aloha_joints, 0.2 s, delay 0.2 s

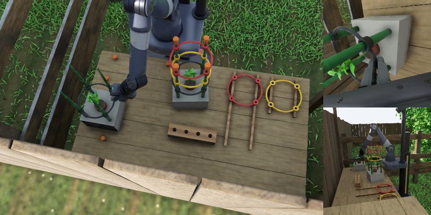R joints 6 41 104 -65 39 33, 481 -174 849, 16 -60 -79, -20 76 -62, 7. Torso joints 469. Base. Camera 898 245 2087, -31 -14 -94, -20 98 -8
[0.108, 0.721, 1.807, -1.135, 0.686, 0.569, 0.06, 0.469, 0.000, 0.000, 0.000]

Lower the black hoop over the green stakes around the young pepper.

[0.114, 0.717, 1.810, -1.129, 0.678, 0.561, 0.17, 0.469, 0.000, 0.000, 0.000]
